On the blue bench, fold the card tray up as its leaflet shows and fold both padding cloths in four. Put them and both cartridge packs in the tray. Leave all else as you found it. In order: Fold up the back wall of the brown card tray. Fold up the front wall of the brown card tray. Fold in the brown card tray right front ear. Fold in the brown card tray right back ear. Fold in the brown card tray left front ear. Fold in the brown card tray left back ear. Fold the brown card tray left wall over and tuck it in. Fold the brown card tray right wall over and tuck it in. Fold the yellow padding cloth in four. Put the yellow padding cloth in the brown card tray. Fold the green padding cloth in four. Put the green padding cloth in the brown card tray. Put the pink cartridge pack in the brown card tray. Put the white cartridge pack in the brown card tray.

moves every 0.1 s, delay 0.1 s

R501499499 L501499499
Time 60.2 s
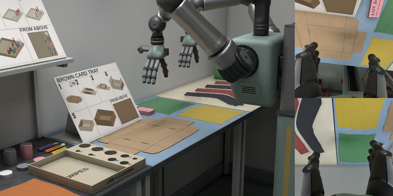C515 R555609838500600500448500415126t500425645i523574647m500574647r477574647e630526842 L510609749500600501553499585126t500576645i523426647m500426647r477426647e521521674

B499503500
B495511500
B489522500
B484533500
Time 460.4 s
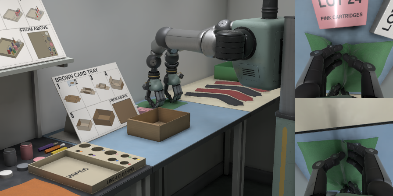C515 R531663854500600500579500439003t500494638i523513644m500514644r477513644e597565822 L507662823500600500421500561002t500507639i523488644m500486644r477489644e522566754

Rt500482506i500511503m500510503r500511503 Lt500516506i500489503m500491503r500488503
Rt500488503i500510502m500509502r500509502 Li500491502m500492502r500489502
Ri500508501m500507501r500507501 Lt500506502i500492502r500491502
Ri500507501r500506501 Lt500505501m500495501
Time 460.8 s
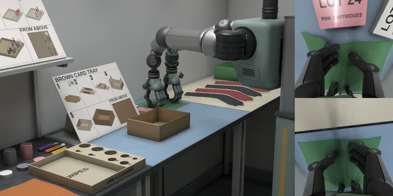C515 R531662854500600500579501439029t500476645i523523646m500523646r477523646e597564822 L507661823500600500421500561024t500521644i523479646m500478646r477478646e522566754

Rm500504501 Lt500506501i500494502
Ri500503501 Lt500506501m500497501
Rm500502501
Rm500501501r500502501 Lt500504501
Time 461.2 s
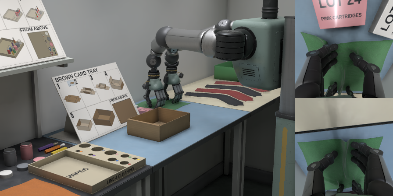C515 R531662854500600500579500439034t500475645i523526646m500526647r477526647e597564822 L507661823500600500421500561031t500525645i523476647m500476647r477475647e522566754

Ri500501501r500501501 Lt500502501
Ri500500501 Lt500501500m500499500r500498501
Rm500500501 Li500496501
Ri500500501m500500501r500500501 Lm500500501
Rm500499500 Lr500498501
Ri500499500 Lt500501500i500497501r500499501
Rr500500499 Lt500500501
R502501499 L501501499t500499500m500501500
R501499499 L501499499r500499500
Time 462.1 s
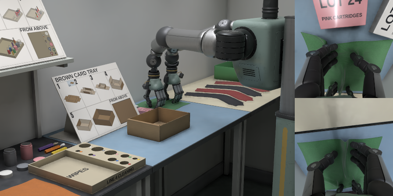C515 R531662854500600500579500439032t500475645i523525647m500524647r477525647e597565822 L507661823500600500421500561032t500526645i523476647m500476647r477476647e522566754

R501498499m500500499 L501498499
R502497499r500499500 L501497498i500499500
R502497499 L501497498r500501499e503495502
Ri500499500 Li500501499e503491504
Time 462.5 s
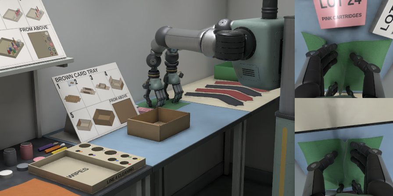C515 R531662854500600500579500439032t500475645i523525647m500524646r477525646e597564822 L507661823500600500421500561030t500525645i523474647m500477647r477475647e521565754

Li500502500r500501500e506491504
Lm500500499e505492504
Lt500503500i500499500m500498499r500498500
R501498500 L502499500t500501500i500501500m500500499r500501500
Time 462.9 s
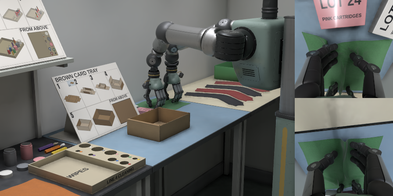C515 R531661854500600500579500439032t500475645i523524647m500524646r477524646e597564822 L507661823500600500421500561030t500525645i523476647m500477647r477476647e522560754

R500499500 Lt500503500i500497499m500497500r500497500
R500499499 L503499500t500504500i500496499m500495500r500496500
R500499499499500500500 L502499500i500496500e507497505
R501499499 Lm500497500r500497500e507495505
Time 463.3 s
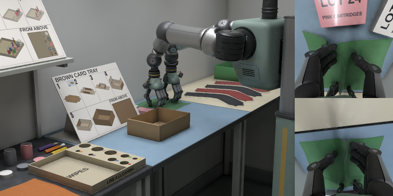C515 R530661854500600500579500439032t500475645i523524647m500524646r477524646e597564821 L508661824500600500421500561037t500528645i523473646m500473646r477474647e523560754

Le506496504
Lt500503500i500497500m500498500r500497500
R501499500500500499500 L502499499t500503500i500497500m500497500r500497500
L502499500t500503500
